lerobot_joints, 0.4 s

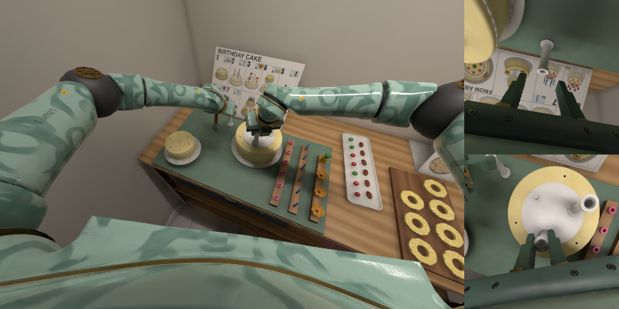R joints 90 20 -105 95 -137 78 -132, 508 -38 165, 33 9 -94, 24 -97 -1, 21. L joints 86 19 -113 71 61 -43 77, 649 95 125, 62 -17 -77, 27 96 0, 50. Torso joints 410. Base. Camera 113 9 613, 53 7 -84, 12 -99 0
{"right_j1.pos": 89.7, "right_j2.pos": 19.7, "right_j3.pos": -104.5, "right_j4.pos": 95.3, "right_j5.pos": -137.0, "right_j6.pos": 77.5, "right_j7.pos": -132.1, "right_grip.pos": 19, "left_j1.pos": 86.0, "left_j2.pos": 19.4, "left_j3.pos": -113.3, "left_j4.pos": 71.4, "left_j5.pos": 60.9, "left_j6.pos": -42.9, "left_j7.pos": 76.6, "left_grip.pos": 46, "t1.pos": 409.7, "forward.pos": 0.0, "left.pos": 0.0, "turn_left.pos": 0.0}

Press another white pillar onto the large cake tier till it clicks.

{"right_j1.pos": 90.0, "right_j2.pos": 19.6, "right_j3.pos": -104.3, "right_j4.pos": 95.0, "right_j5.pos": -136.3, "right_j6.pos": 78.0, "right_j7.pos": -132.3, "right_grip.pos": 32, "left_j1.pos": 81.9, "left_j2.pos": 14.3, "left_j3.pos": -113.5, "left_j4.pos": 59.7, "left_j5.pos": 63.1, "left_j6.pos": -37.2, "left_j7.pos": 69.4, "left_grip.pos": 46, "t1.pos": 409.9, "forward.pos": 0.1, "left.pos": 0.0, "turn_left.pos": 0.0}
